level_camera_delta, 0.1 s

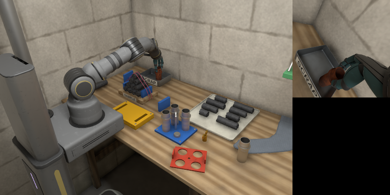R 37 637 1391, -1 100 0, 48 0 88, 31, tips 13 15 105, 20 59 105, 5 59 105. Base. Camera 734, -3 51 86, 100 6 0

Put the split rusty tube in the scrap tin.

R500500500500500500502t500499500i500502500m500502500 B500500500
